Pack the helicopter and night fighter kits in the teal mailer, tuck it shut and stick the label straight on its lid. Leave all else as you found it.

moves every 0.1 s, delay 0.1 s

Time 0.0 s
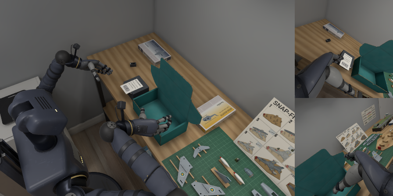C550 R509684381533545583593500463096t515488623i521606624m504606625r487607622l472604602e520672292 L443704461571549449459471414096t515512623i521394624m504394625r487393622l472396602e349738460

hold
Le507505500
Le517512501
Le525516502
Le529517502
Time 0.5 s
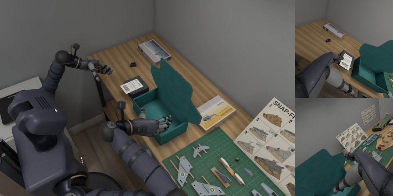C550 R509684381533545583593500463096t515488623i521606624m504606625r487607622l472604602e520671292 L443704461571549449459471414096t515512623i521394624m504394625r487393622l472396602e353741460

Le531516501
Le532515500
Le528511499
hold
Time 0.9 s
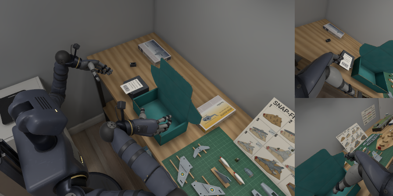C550 R509684381533545583593500463096t515488623i521606624m504606625r487607622l472604602e520672292 L443704461571548449459471414096t515512623i521394624m504394625r487393622l472396602e366748461

hold
hold
hold
hold
L501497503503500501500
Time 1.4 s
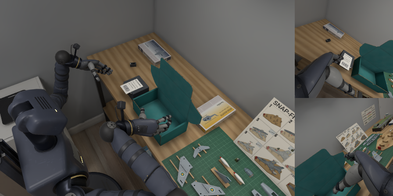C550 R509684381533545583593500463096t515488623i521606624m504606625r487607622l472604602e520672292 L443704461571549449459471414096t515512623i521394624m504394625r487393622l472396602e369749460

L502493508508500502500e491486508
L504486514514500503500e488476514
L505482520520500504500
L506479523523500504500
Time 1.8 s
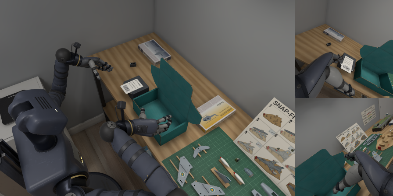C550 R509684381533545583593500463096t515488623i521606624m504606625r487607622l472604602e520672292 L444702465570556455459480411096t515512623i521394624m504394625r487393622l472396602e366743464

L507478524524500504500
L507478525524500504500
L507478525524499504500
L508478525524499503500
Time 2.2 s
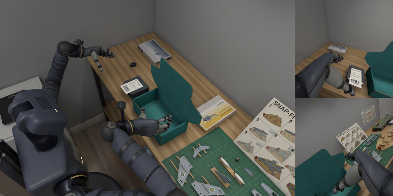C550 R509684381533545583593500463096t515488623i521606624m504606625r487607622l472604602e520672292 L447693476565573479459510409096t515512623i521394624m504394625r487393622l472396602e362728470

L508478525525500503500
L508479526524500504500
L508479525524500504500
L508479525524501505500
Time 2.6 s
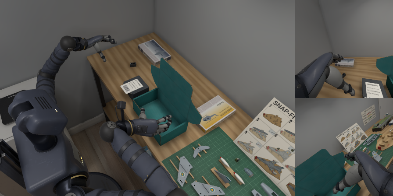C550 R509684381533545583593500463096t515488623i521606624m504606625r487607622l472604602e520672292 L450684489559580507458539418096t515512623i521394624m504394625r487393622l472396602e357715472

L508479525524502506500
L508480524523502506500
L508482522521501505500
L506487517516501504500
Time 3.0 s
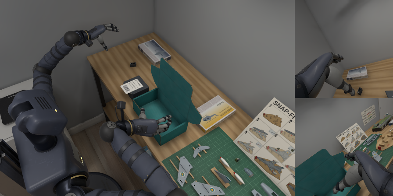C550 R509684381533545583593500463096t515488623i521606624m504606625r487607622l472604602e520672292 L453675501552578535451561438096t515512623i521394624m504394625r487393622l472396602e356707473

L504492511510500503500
L501495505505500501500
hold
hold
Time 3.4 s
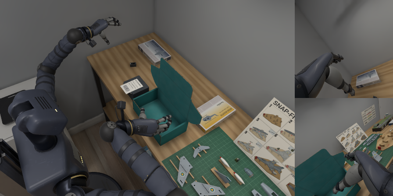C550 R509684381533545583593500463096t515488623i521606624m504606625r487607622l472604602e520672292 L454670507549573547447568449096t515512623i521394624m504394625r487393622l472396602e360708475

hold
B504500500
B515500500
B530500500
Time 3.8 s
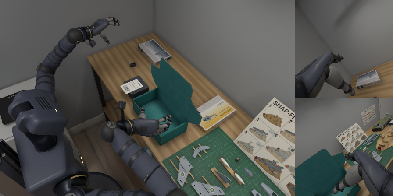C550 R509684381533545583593500463096t515488623i521606624m504606625r487607622l472604602e521672292 L454670507549573547447568449096t515512623i521394624m504394625r487393622l472396602e360708475

B543500500
B552500500
B555500500
B552500500
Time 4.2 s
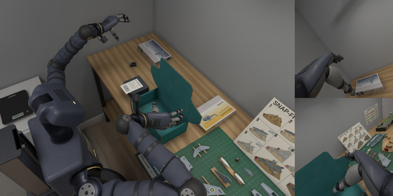C550 R524684391533545583593500463096t515488623i521606624m504606625r487607622l472604602e535672301 L470670516549573547447568449096t515512623i521394624m504394625r487393622l472396602e375708484

B544500500
B532500500
B517500500
B505500496
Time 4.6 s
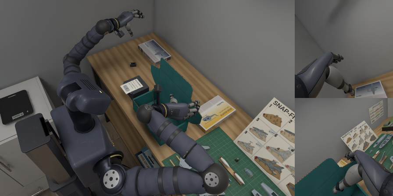C550 R542685401533546583593500463096t515488623i521606624m504606625r487607622l472604602e552672311 L487671527549574547447568449096t515512623i521394624m504394625r487393622l472396602e391708494

L496497497 B500500485
B499500470
R502501499 L504500499 B500500456
B500500445
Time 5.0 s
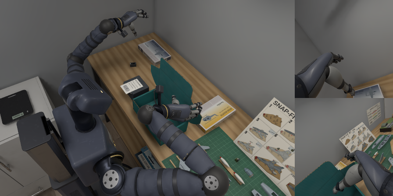C550 R543684396537545581591500459096t515488623i521606624m504606625r487607622l472604602e551672307 L494670524551573545445568452096t515512623i521394624m504394625r487393622l472396602e399708496

R501500498 L502500499 B500500436
B500500431
B500500429
B500500430
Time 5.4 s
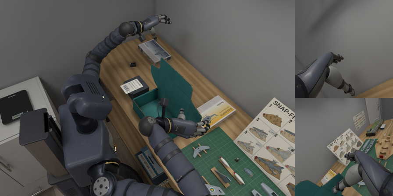C550 R549684374551545573582500442096t515488623i521606624m504606625r487607622l472604602e539672285 L525670509559573535437568463096t515512623i521394624m504394625r487393622l472396602e426708500

B500500434
B500500441
B500500451
B500500463
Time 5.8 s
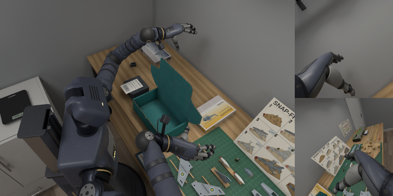C550 R550684350565545561569500427096t515488623i521606624m504606625r487607622l472604602e522672265 L554670487564573522431568476096t515512623i521394624m504394625r487393622l472396602e454708498

R500500501 L499500501 B500500477
hold
R500500502 L498500502
hold
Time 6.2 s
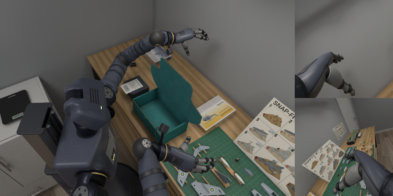C550 R549684341570545556563500422096t515488623i521606624m504606625r487607622l472604602e514672258 L563670477566573517429568482096t515512623i521394624m504394625r487393622l472396602e465708496

hold
hold
hold
Lt500501499i500498499
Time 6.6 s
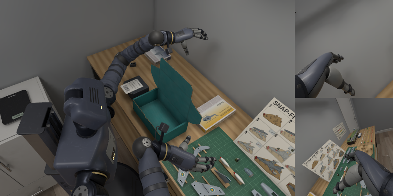C550 R549684342569545556563500422096t515488623i521606624m504606625r487607622l472604602e515672258 L562670478566573517429568481096t515512623i521394624m504394625r487393622l472396602e464708496

Lt500508497i500491496m500495498r500498499
Lt499515492i500484491m500490494r500492495l499495497
Lt501520487i500479485m500482487r500485490l499489492
Lt501517487i500484488m500482486r500483488l498483485
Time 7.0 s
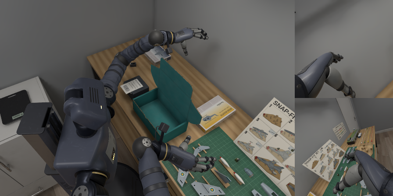C550 R549684342569545556563500422096t515488623i521606624m504606625r487607622l472604602e515672258 L562670478566573517429568481096t515520620i521388622m504389623r487390620l472395602e464708496

Lt500510491i500490490
Li500495494m500493494r500492494
Lt499501498m500497498r500494495l500496495
Lt500500499l499496495
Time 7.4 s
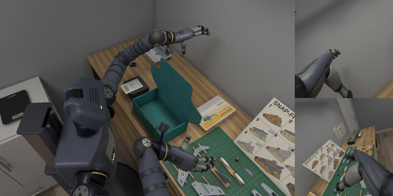C550 R549684342569545556563500422096t515488623i521606624m504606625r487607622l472604602e515672258 L562670478566573517429568481096t515536607i521371608m504371609r487373608l470379589e464708496

R502500501499499499500 L499503503500499500500
R505499503496498499500e498495500 L498507508499497501500
R509498505494497498500e495490499 L497514516498495502500
R512497506492495497500e494490499 L496520525497494504500
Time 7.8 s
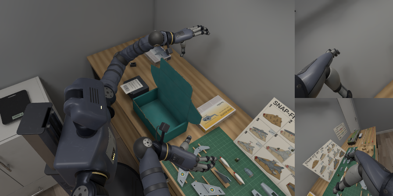C550 R550684343569546556564497423096t515488623i521606624m504606625r487607622l472604602e514671258 L562672480565574518429568479096t515536606i521371607m504370608r487369604l470377586e462707497

R514497507491494496500 L494522529497494505500e452457506
R514497507490494496500 L493519527498495506500e448439499
R514497507490494496500 L491517527498496506500
R516496508490493496500 L489519528497497506500
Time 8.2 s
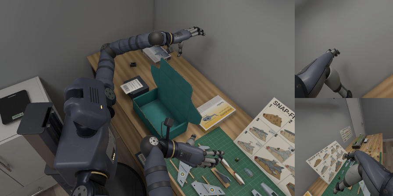C550 R556683346567550555570484430096t515488623i521606624m504606625r487607622l472604602e513668258 L559681492558579521427561471096t515536606i521371607m504370608r487369604l470377585e443691498

R521496511488491496500 L485522534497497506500
R524496512486490496500 L480525537497497506500
R525495512485489495500 L476525537498497506500
R526495512485489495500 L475525536498497506500
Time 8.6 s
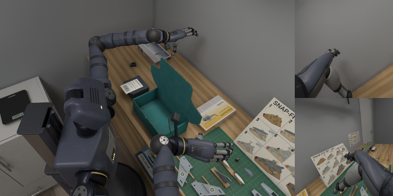C550 R564682350563556553576468444096t515488623i521606624m504606625r487607622l472604602e513668259 L553691506550585519423553465096t515536606i521371607m504370608r487369604l470377585e431680494

R526494512485489495500 L475525536498497505500
R527494513485489496500 L475525537498497505500
R528494513485489495500e502494507 L476524538498497505500
R528494512485489494500 L476524538498497506500
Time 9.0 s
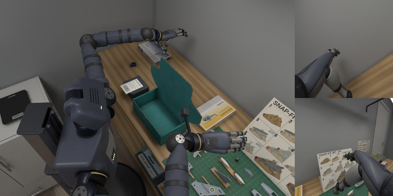C550 R576680356558565550581452467096t515488623i521606624m504606625r487607622l472604602e514668261 L541702522542589519421546460096t515536606i521371607m504370608r487369604l470377585e422675490

R528493511485490494500 L477523538498497506500
R528493511485491493500 L477523538497498506500
R528492511485491492500 L477523538497498507500
R526492511485490492500e507500512 L476523538497498507500
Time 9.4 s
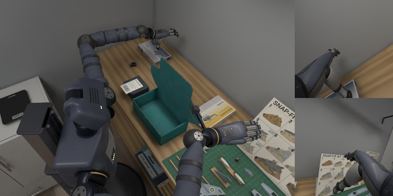C550 R588677360557570542579440493096t515488623i521606624m504606625r487607622l472604602e516665265 L530713539534593517419537455096t515536606i521371607m504370608r487369604l470377585e420676490

R524491510486490493500 L474522538497498507500
R523491508487491493500 L474521537497498507500
R519490507488492494500 L474521535497498508500
R515491507490493495500 L476519531497499507500
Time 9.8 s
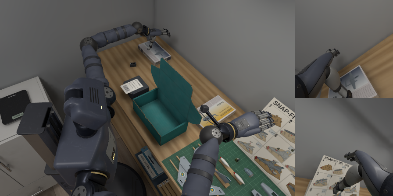C550 R600674364559572535572433518096t515488623i521606624m504606625r487607622l472604602e518664270 L519723555523596512417526451096t515536606i521371607m504370608r487369604l470377585e422682493

R512492505492495496500 L482513522498499505500
R508494502495497497500 L489507513499499503500
L495503505
hold
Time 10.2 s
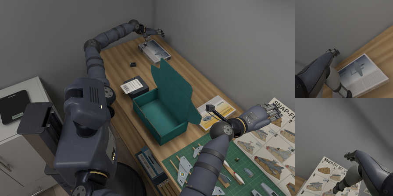C550 R605670367561573530566432532096t515488623i521606624m504606625r487607622l472604602e518661275 L511729565516598509416518449096t515536606i521371607m504370608r487369604l470377585e426686494

R500500500500500500500
hold
hold
L501505503499500502500
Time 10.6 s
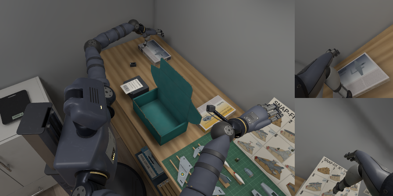C550 R605670366561573530565432533096t515488623i521606624m504606625r487607622l472604602e518661275 L510729566515598509416518449096t515536606i521371607m504370608r487369604l470377585e426686494

L501512505497500505500
R500500500 L503520508496500508500
L504525510495500509500
L503527508495500508500
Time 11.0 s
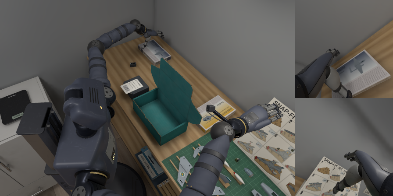C550 R605670366561573530565432533096t515488623i521606624m504606625r487607622l472604602e518661275 L511734568509599505415510448096t515536606i521371607m504370608r487369604l470377585e431689496

L502524505496500506500
L501521502498500504500
L500519500499500503500
L500515500
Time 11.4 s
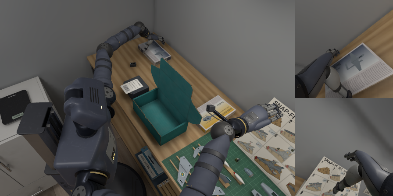C550 R605670367561573530565432533096t515488623i521606624m504606625r487607622l472604602e518661275 L511745570499600499414499448096t515536606i521371607m504370608r487369604l470377585e441694498

L500511501500500501500
L500506500
hold
hold
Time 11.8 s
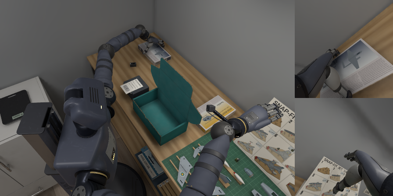C550 R605670367561573530565432533096t515488623i521606624m504606625r487607622l472604602e518661275 L511751570497600498414497448096t515536606i521371607m504370608r487369604l470377585e442696498

hold
hold
hold
L501499499
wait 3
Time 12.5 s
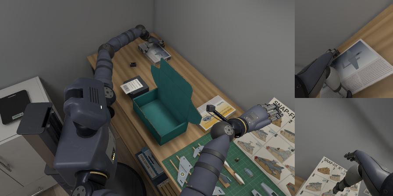C550 R605670366561573530565432533096t515488623i521606624m504606625r487607622l472604602e518661275 L511750570497600498414497448096t515536606i521371607m504370608r487369604l470377585e442696498

Lt500496505i500505505m500505505r500505505l502505506
hold
Lt500496504m500506504r500506505l502505505
Lt500496503i500505504m500506504r500506505l501505505
Li500501500m500506504r500506504l500505505
